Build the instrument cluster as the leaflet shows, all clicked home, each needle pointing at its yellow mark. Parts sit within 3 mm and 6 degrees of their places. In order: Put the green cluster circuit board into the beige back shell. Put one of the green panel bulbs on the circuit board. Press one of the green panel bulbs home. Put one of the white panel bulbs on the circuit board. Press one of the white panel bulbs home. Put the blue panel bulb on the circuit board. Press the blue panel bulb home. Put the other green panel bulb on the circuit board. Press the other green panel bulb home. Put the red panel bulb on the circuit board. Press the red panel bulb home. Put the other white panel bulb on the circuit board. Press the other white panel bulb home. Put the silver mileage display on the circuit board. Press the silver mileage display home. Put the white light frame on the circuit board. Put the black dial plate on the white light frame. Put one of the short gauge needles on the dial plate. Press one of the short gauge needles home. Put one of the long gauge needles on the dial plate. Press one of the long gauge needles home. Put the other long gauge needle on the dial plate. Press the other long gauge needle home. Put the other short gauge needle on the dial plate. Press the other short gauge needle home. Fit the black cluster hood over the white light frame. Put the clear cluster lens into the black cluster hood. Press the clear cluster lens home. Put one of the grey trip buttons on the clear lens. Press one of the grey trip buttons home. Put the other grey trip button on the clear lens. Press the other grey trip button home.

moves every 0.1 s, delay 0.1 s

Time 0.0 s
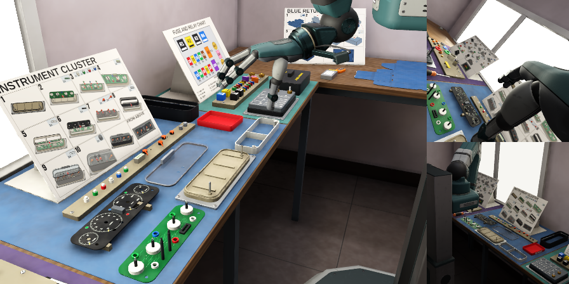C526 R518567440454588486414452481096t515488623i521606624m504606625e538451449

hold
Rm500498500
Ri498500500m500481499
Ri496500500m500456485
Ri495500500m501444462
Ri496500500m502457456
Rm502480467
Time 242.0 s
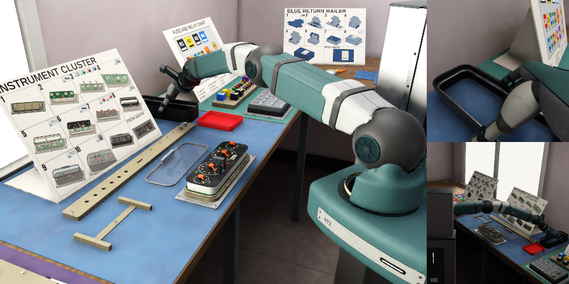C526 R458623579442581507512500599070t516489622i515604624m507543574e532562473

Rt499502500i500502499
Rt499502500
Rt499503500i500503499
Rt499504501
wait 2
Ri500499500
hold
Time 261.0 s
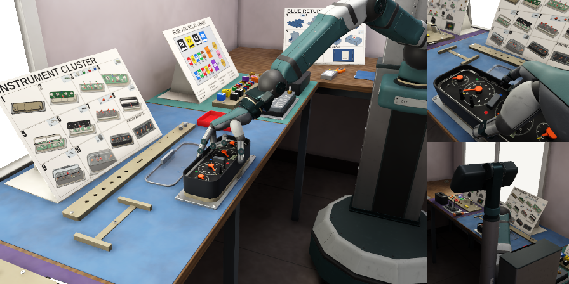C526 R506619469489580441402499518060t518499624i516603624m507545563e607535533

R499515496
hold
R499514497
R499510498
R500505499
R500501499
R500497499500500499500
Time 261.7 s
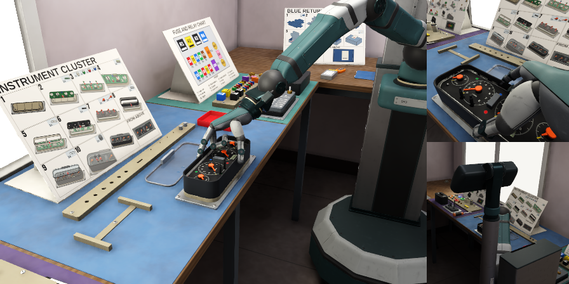C526 R506619469489580441402499517060t518499624i516603624m507545563e607534533

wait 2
R501498499
R500498500
Rt501532499i501464502
Rt500511501i500488503
Rt500499500i500501500
Rt500497500i500503500
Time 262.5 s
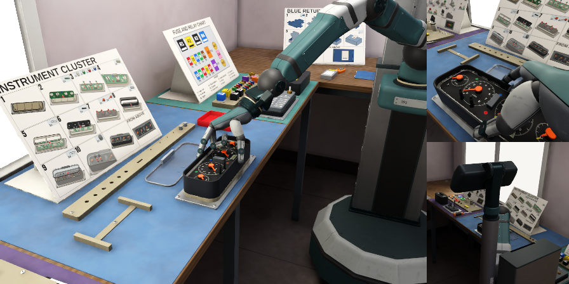C526 R506619469490581442402500518063t517497624i515605624m507545563e607534533

Rt500496500i500504499
Rt499490498m500499505
R501501499t499490498i500501500m500500506
R501501499t499495499i500499501m500500506
Ri500498501m500500506
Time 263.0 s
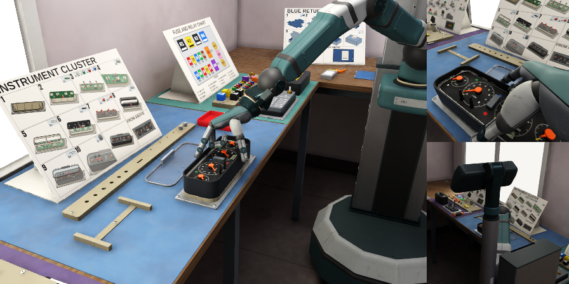C526 R506618469489580442402500518076t515485622i515608623m507544568e608534533

Rt500502501m500499505
R501499500i500498501
R501492500m500500502
R500484500
R500481500
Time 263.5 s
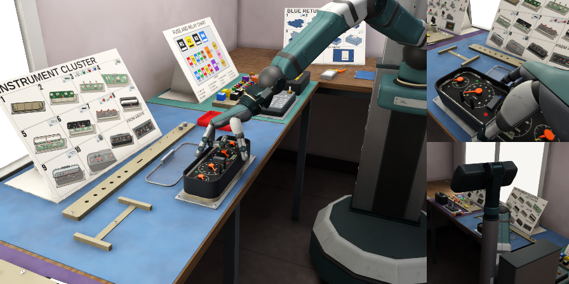C526 R506615469489580441402500518072t516487623i515605624m507543574e608532534

R500485500
R500491500
hold
hold
Ri500501500
hold
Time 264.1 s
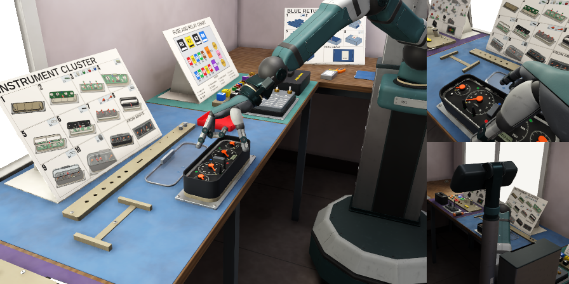C526 R506611469490580442402500518072t516487623i515605624m507544574e609530534

hold
R501491504500500500500t500516502i500489502
R502482510501500500500t500517501i500483500
R504479525503500501500t500515499i500484497
R506482540505500501500t500509494i500488491
R507488549507501501500t500510487i501488483
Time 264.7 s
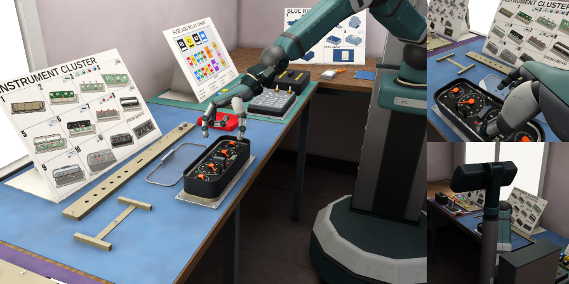C526 R507603479488583445402498518045t516505623i515586621m507544574e613522539

R508494552507501501500t500510484i501489486
R508499553507501501500t500510487i501491491
R508499554508501501500t501512493i501491498
R508499555508501500500t501510498i501488500
R508499555507502500500t502511499i501495500
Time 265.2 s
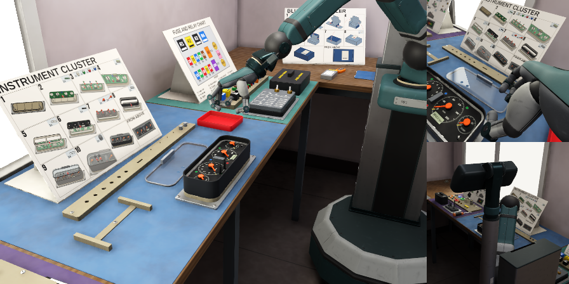C526 R512602507485589456402493520019t517522607i517569608m507544574e619512551

R508500555507502500500i501495500
R508500555508502499500
R508500555508502499500t499495500i500496499
R508500555507503499500t499502498i501490496m500500498
R507499555507503499500t500501500i500499500m500500501
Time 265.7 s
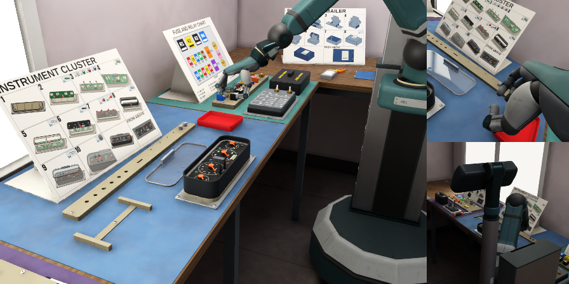C526 R516602536484594469403491523012t517526606i518562607m507544574e625506560

R507499555507503499500
R508500556507503499500t500501500i499502501m500500501
R508500556507503498500t500501501i500502501
R508500556507503498500
R507500556507503498500
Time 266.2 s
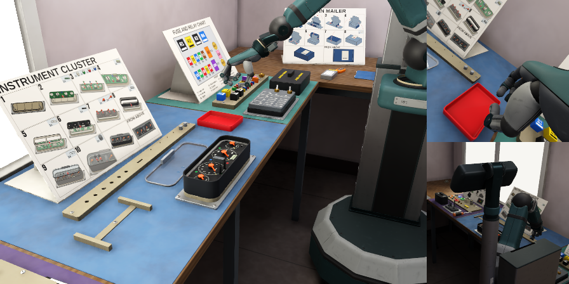C526 R520602564485597481404490527008t517530607i518563608m507544574e628504569

R508499556507503498500
R508499557507503497500
R508500557506503497500
R508500556506504497500
R508500556506503497500
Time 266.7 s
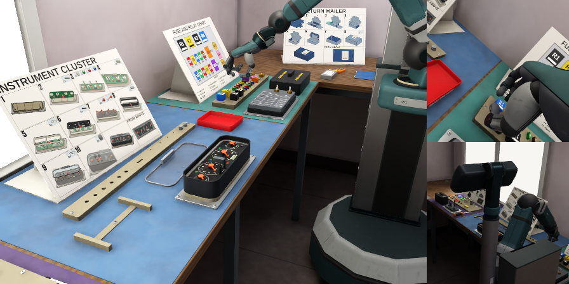C526 R524602593488599493406491532008t517531607i518563608m507544574e630503577

R508500555506503497500
R507502551505503497500
R507505544504502497500
R505509531503501498500
R503511518502501499500
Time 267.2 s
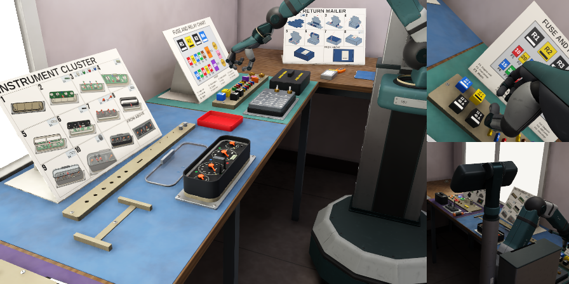C526 R527604616494600501406493535008t518531607i518563608m507544574e629505584

R501507508
hold
hold
hold
hold
B504500500
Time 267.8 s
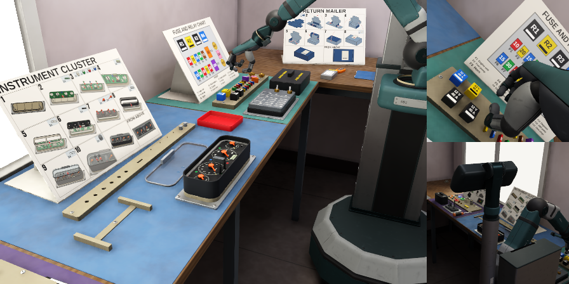C526 R528606619494600502407493535008t518531607i518563608m507544574e628506585

B511500500
R500500499 B519500500
B527500500
B534500500
B541500500
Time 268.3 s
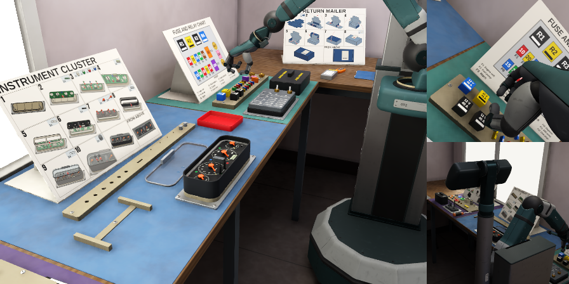C526 R523606609494600502407493535008t518531607i518563608m507544574e623506575

B548500500
B554500500
B560500500
B564500500
B568500500
